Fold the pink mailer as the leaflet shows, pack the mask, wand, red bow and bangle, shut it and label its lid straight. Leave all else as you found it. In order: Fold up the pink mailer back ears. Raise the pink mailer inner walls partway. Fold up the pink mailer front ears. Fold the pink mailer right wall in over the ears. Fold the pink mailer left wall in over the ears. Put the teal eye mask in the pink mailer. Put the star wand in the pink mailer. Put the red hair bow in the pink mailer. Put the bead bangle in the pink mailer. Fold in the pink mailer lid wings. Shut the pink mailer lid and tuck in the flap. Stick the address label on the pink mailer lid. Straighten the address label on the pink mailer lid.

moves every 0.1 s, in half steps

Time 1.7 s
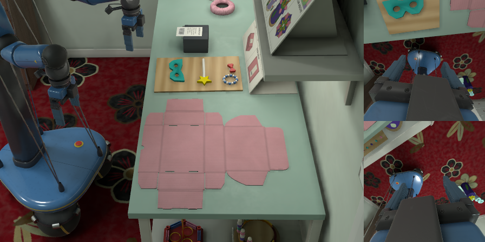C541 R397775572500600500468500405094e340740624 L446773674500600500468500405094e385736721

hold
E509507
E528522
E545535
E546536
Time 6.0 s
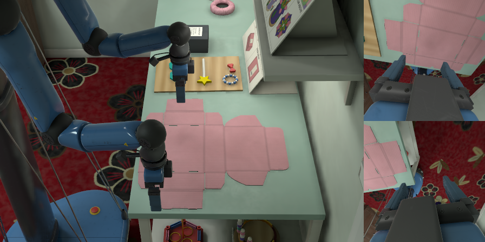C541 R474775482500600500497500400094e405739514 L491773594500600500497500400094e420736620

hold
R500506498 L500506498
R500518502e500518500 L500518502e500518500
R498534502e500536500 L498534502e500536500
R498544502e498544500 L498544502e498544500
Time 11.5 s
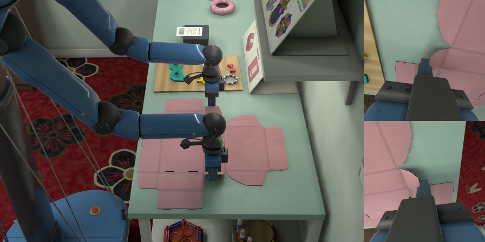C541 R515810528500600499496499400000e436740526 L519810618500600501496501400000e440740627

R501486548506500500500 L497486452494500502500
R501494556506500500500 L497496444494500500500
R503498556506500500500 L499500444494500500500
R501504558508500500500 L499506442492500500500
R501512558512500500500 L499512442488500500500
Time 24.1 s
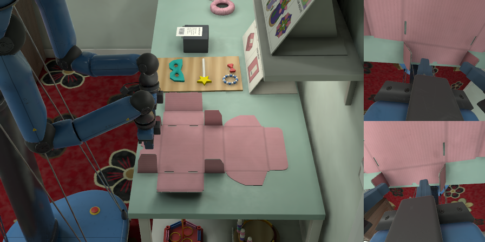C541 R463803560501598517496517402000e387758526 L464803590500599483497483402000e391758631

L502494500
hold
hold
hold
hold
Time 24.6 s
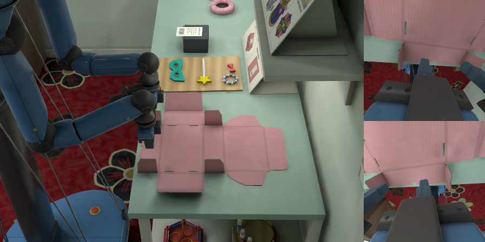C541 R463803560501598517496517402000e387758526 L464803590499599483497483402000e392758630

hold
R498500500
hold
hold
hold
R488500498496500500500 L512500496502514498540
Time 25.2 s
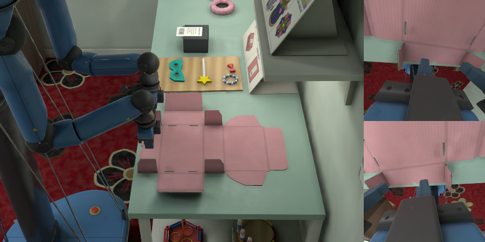C541 R463803560501598517496517402000e387758526 L464803590499599483497483402000e392758630

R474500495492500500500 L526500491506530496540
R466502493490500498500 L538498487508542496540
R464502493488500496500 L544500487510550494540
R458504491486500498500 L546504485510558492540
R456504489486500498500 L544508485510566494540
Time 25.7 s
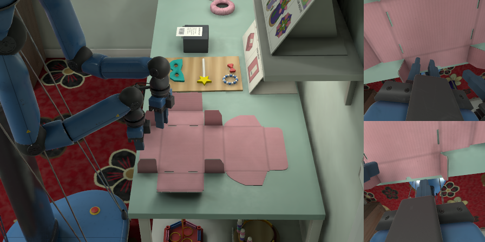C541 R454804558502600507496507400000e379758523 L474804587499600491456491411031e403756625

R460510483488500496500 L540512485508570494540
R465516475492500496500 L536518485506572496527
R479520470496500498500 L534520485504574496500
R491524468498500498500 L534520485504572496500
R495524472 L530520487504566498500
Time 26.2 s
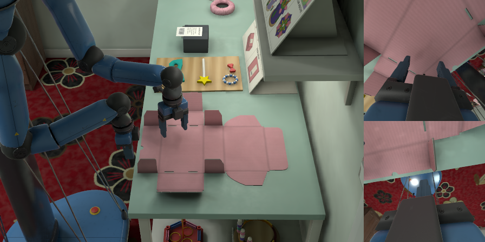C541 R446808551505600500496500400000e370757519 L484809583499600497409498459072e413753619

R497522474500500498500 L526518489502560498500
R499520478 L522520491502550498500
R498518482500500498500 L516524492502540498500
R500516486 L510532494502526498500
R502514488 L506536498500512498500
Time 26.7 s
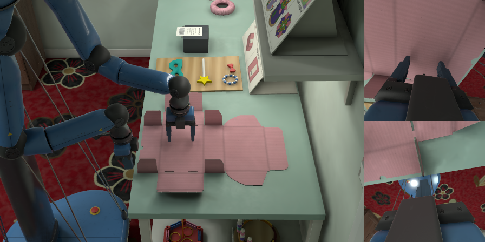C541 R446814545507600500497500400000e366756519 L490816580499600500400499502072e419750616

R502508494 L502530500500504498500
L500520500
R506498500 L500514500
R512496500 L498518500
R516486500
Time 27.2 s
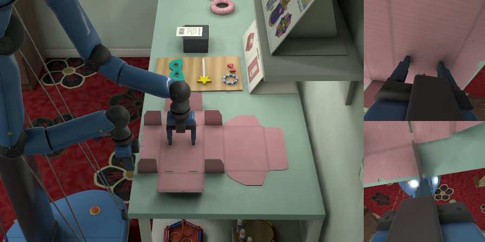C541 R447814545507600500496500400000e367756520 L490820580500600500400500504072e420749615

R518474500
R524468499
R528466499
R536466499
R546468501
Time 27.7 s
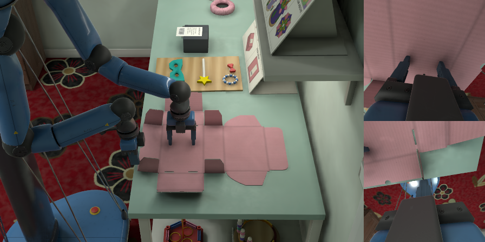C541 R453806544506600500496500400000e373757522 L490820580500600500400500504072e420749615

R554474501
R560482501 L498518500500500500500
R562494501
R564506498
R560518499
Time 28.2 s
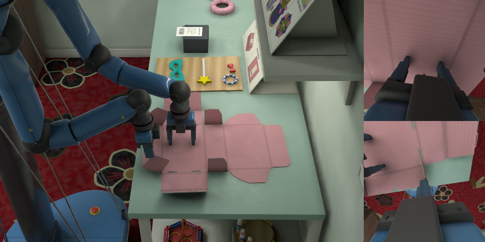C541 R464800545507600500496500400000e387758526 L490820580500600500400500504072e421749615

R552530499
R540536499500500502500
R528534497
R528512495
R540490491
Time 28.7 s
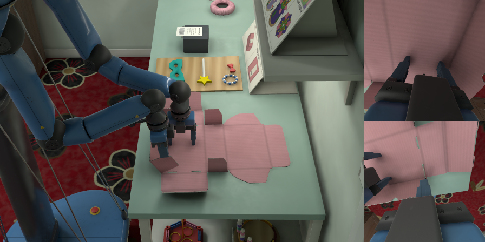C541 R476800545509600499496500400000e396757528 L490820580500600500400500504072e421749615

R574480490500500498500
R602480492500500492500 L498518502
R614488493500500492500
R616496493500500490500
R618500493500500488500
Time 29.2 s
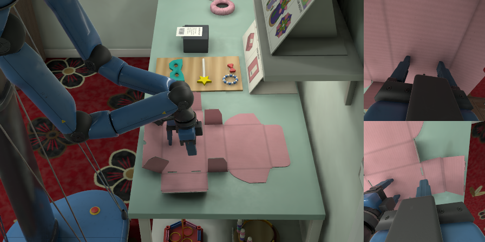C541 R503796542513599499496500400000e417751530 L490820580500600500400500504072e420750616

R618504495500500490500
R614514497500500490500
R604530500500500492500
R576554502
R544570503
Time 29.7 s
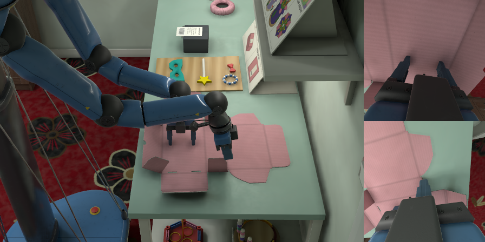C541 R530802541520598499496500400000e440737532 L490820580500600500400500504072e420750616

R512568502
R494554502
R482520502
R470492503500498500500
R464480503500498500500
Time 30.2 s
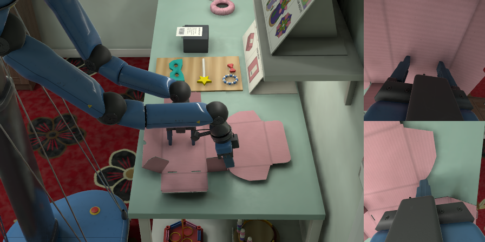C541 R531810541521598499496500400000e439738532 L490820580500600500400500504072e420750616

R462476503500500500500
R458476503500500500500
R452478505500500500500
R448482505500500500500
R444486503500500500500
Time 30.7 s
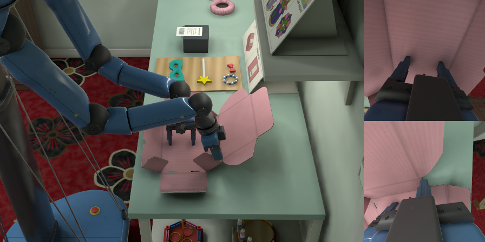C541 R521802542525597499496500400000e426747531 L490820580500600500400500504072e420750616

R444494503502498500500
R444504505502498500500
R444512505500500500500
R448518503500500498500
R458522503
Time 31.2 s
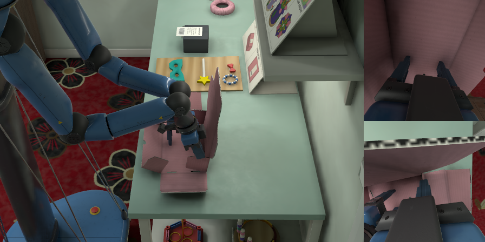C541 R506800543528596499496500400000e410753530 L490820580500600500400500504072e420750616

R468520503500500500500
R478516503
R484514500
hold
R494512500
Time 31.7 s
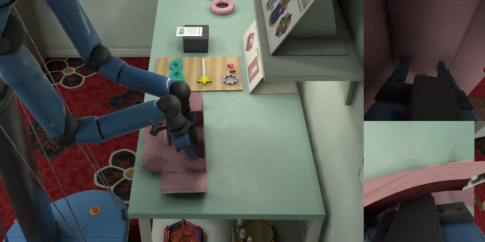C541 R500803543530595499496500400000e405755529 L490820580500600500400500504072e420749616

hold
hold
L500490502500498500480
L500458504500496500500
L498422506500494498500
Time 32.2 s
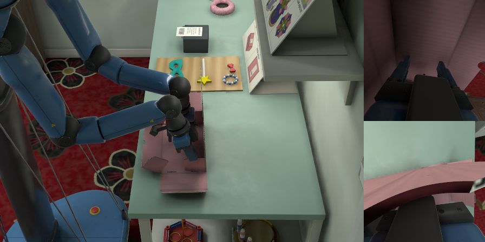C541 R500803543530595499496500400000e405755529 L490815580500600500400500503072e419750616

L484408514500494498500
L465414531500496496500
L447428547502498494500
L438450565502500498500
L440472577500500504500
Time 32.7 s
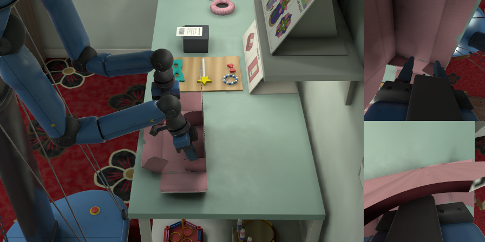C541 R500803543530595499496501400000e405755529 L478794593504600500400504500052e407755623

L448494575500500506500
L457510565500500508500
L475526541
L490536516
L498530504
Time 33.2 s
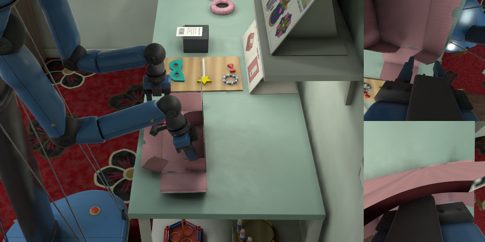C541 R500803543530595499496500400000e405755529 L470799604500600499400500500052e396757629

L506518500
L516508500
L526500499
L542500501
L552504501
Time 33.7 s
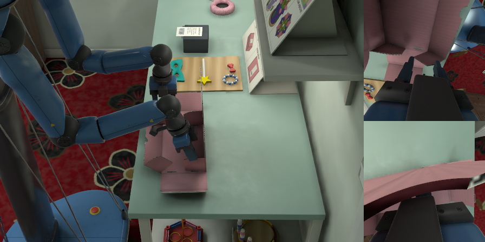C541 R500803543530595499496500400000e405755529 L477799604500600500400500500052e401756628

L552512501
L548518501
L544522501
L538524501
L530526501
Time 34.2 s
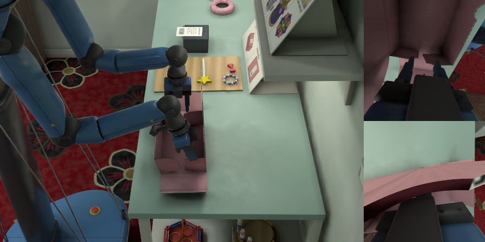C541 R500803543530595499496501400000e405755529 L489801604499600499400499500051e412754626

L522526501
L512522502
hold
hold
L494514500
R496504498
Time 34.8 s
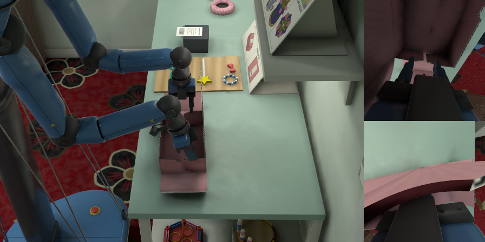C541 R500803543530595499496501400000e405755529 L492803604500600499400500500051e415753625

R490484490502498504500
R481464474506498508500
R479464444516496518500
R478480416529494525500
R480496400537492527500 L494516502
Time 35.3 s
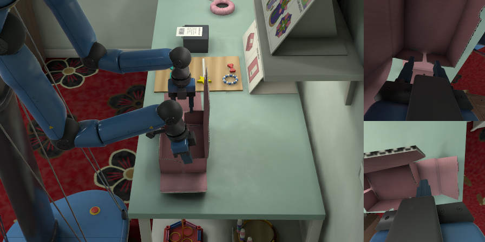C541 R495796532518598513499513401000e407755525 L492803604501600499400501500051e415753625

R482510396539490525500
R488524404544492519500 L496518502
R492540418546496513500
R495554440540498509500
R497562466528498505500
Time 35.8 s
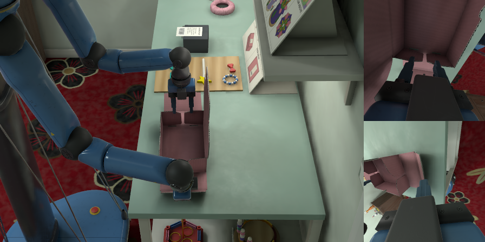C541 R492803509502587549500549413000e418749510 L492803604501600499400501500051e415753625

R498560494514498504500
R498552512
R500532514
hold
hold
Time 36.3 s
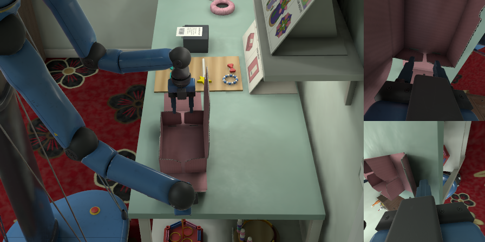C541 R491816509500582557500557418000e421747507 L492803604501600499400501500051e415753625

hold
hold
hold
R504502502
hold
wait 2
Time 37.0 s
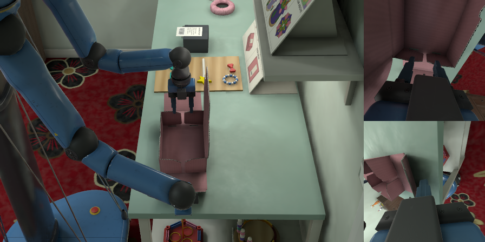C541 R491816509500582557500557418000e421747507 L492803604501600499400501500051e415753625

R501510526
R499520548
R499514546
R503502532500502500500
R502492520
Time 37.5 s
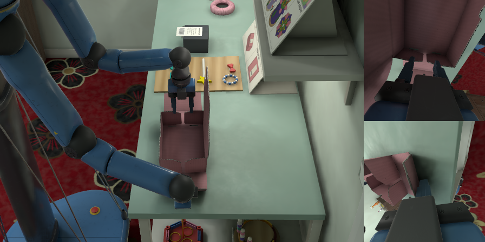C541 R491818517500582557500557418000e419749511 L492803604501600499400501500051e415753625

R500484510
R502478508
R502472512
R502466518
R501464524
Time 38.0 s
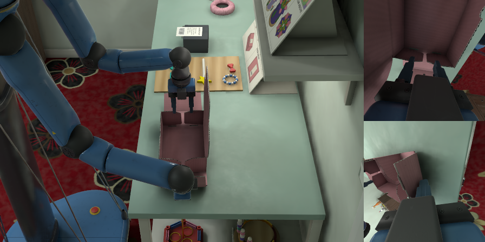C541 R491811521500582557500557418000e417750513 L492803605501600500400501500051e415753625

R501462532
R501466534
R503480522
hold
R502500502
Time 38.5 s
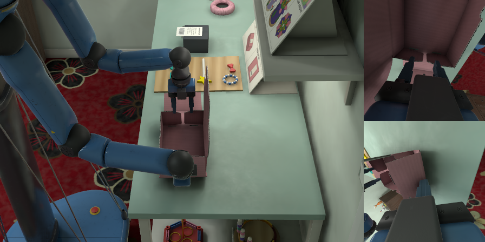C541 R491804526500582557500557418000e415752516 L492803605501600500400501500051e415753625

hold
R502502502502500500540
hold
hold
hold
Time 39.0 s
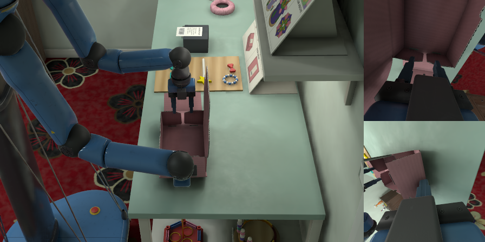C541 R491804526500582558500558418000e415752515 L492803604501600500400501500051e415753625

hold
hold
hold
hold
R502500504
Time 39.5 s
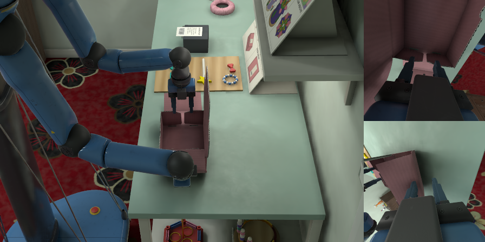C541 R491804526500582558500558418040e415752515 L492803604501600500400501500051e415753625

R502498518
R503496532
R503496538
R503500540
R501502542
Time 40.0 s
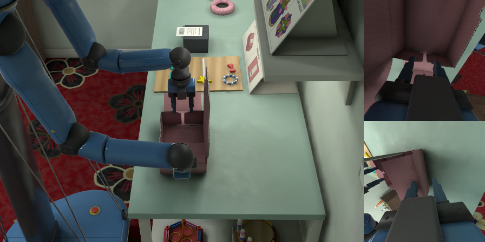C541 R491803534500582558500558418040e413752518 L492803604501600500400501500051e415753625

R503506542498502498500
R513508540492508490500
R525506537485514478500
R531504535475518471500
R529502531467520465500
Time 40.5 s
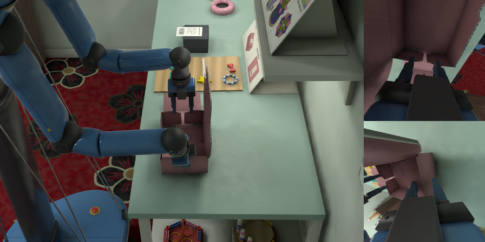C541 R495803544517586548500549413040e406755523 L492803604501600500400501500051e415753625

R523504521459518461500 L494520502
R516510510453514461500
R512520502453510463500
R512530500455506467500
R508536494461502477500
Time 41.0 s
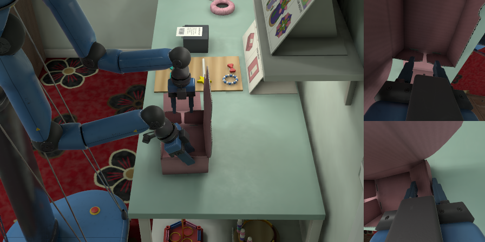C541 R499806547551586507499509400040e391757527 L492803604501600499400501500051e415753625

R504542490470500487500
R504542486478500493500
R504538486484500498500
R502524490
hold
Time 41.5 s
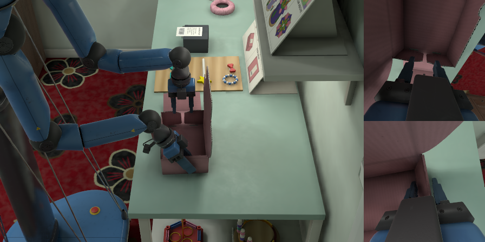C541 R499814545556582492500490400040e390757527 L492803604501600499400501500051e415753625

hold
hold
R500506494496500502460 L496514502
R500508492494500502500 L496510502
R500508492 L496508502
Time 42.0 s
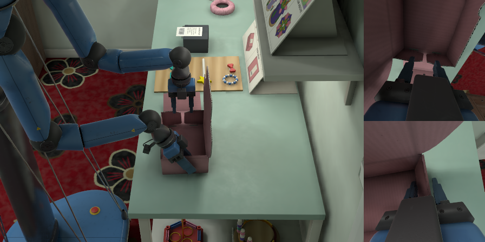C541 R499814545556582491500489401040e390757527 L492803605501600499400501500051e415753625

R500508492 L496506502
R502508490 L496506500
R502510494
hold
hold
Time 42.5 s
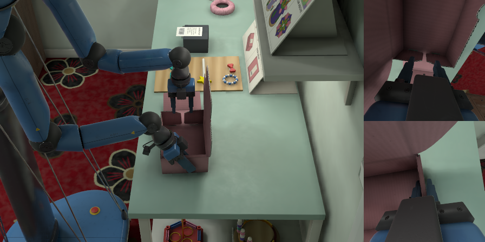C541 R499815544556583494502491400015e390757527 L491803604501600500400501500052e415753625

hold
hold
hold
hold
R502510496490504498508
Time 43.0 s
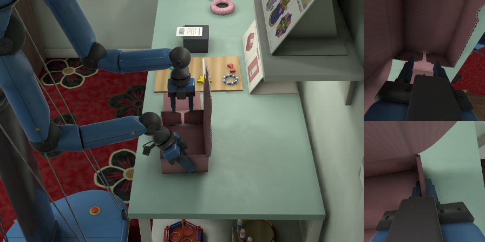C541 R499815544556583494502492400015e390757527 L491803605501600500400501500052e415753625

R502514496
R502520496
R502526496
R502530496494504500508
R500536496
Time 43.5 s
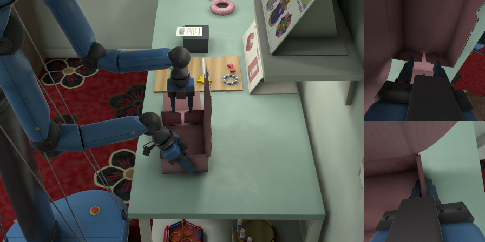C541 R499815544556583492501490401018e391757527 L491803605501600500400501500051e415753625

R502538496
R502540498496502498508
hold
hold
hold
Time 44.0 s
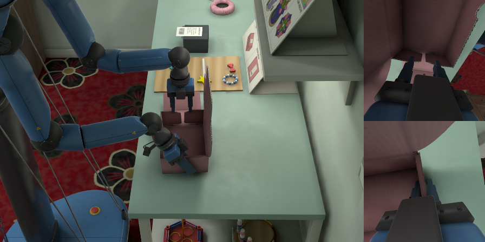C541 R499817544554584492501489401018e392757527 L491803605501600500400501500051e415753625

hold
R504526498498502494490 L502482506500496502460
R504518498500502494500 L502462512498490502460
R504510498502502494500 L505466522492476502460
R504502500504502494500 L503484532488462504460
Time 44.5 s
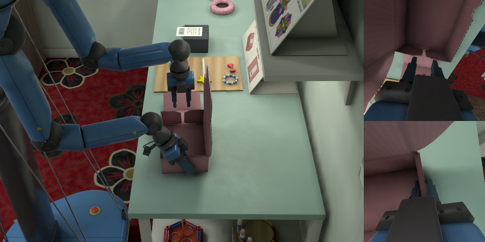C541 R499816544553584492501490400017e391758527 L491797607500600497400500491032e415753626

R504502500 L501496542486452506468
R504502496496500492492 L501500550484444506500
R504502496494500494492 L501500560480434506500
R502504496494502494492 L501502566478426506500
L502510568476422513500
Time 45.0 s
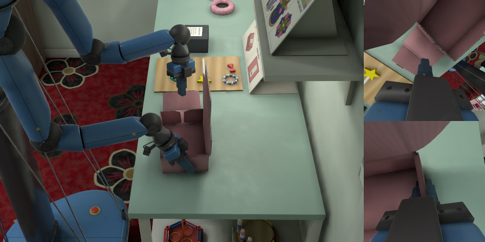C541 R499816544555584495501494400015e390758527 L491796622501598479422488439000e413754633

L500516568472424519500
R502506494 L499522562471432525500
L499528556469442527500
L501528548471450527500
R502506494494502496500 L501530538475458525500
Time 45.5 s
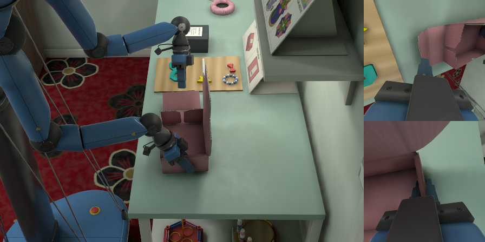C541 R499816544555584495501494400015e390757527 L491802639499588453477454414000e416752642

L501538522480466518500
L500548508486474514500
L502550494492486508500
L502546486
L500530488
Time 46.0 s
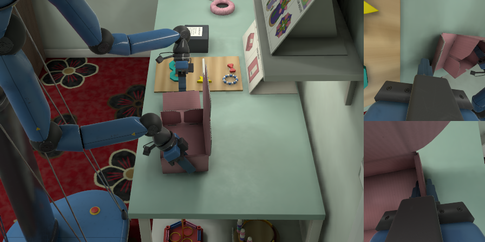C541 R499816544555584495501494400015e390757527 L491815640500582442500442418000e419751645

hold
hold
hold
L495510476500496500500
L489518456500492500500
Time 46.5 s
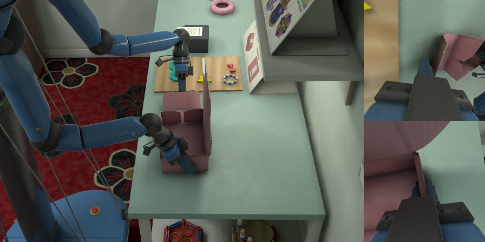C541 R499816544555584495501494400015e390757527 L491816639500582443500443418000e417752644

L491514458
L499502470
L502490482
L502484492
L502478492
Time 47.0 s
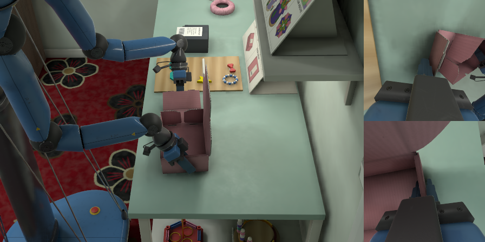C541 R499816544555584495501494400015e390757527 L490816630502582443503443418000e414753641

L502472488
L502466482
L501462476
L501460470
L501464466
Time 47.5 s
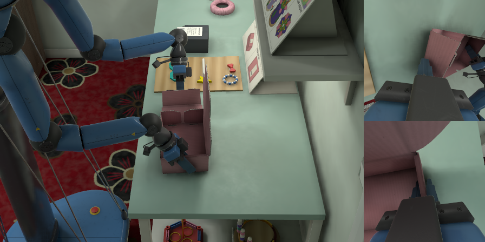C541 R499816544555584495501494400015e390757527 L490807625502582443503443418000e411754639

L501480478
L502494492
hold
hold
L502500500500500500540
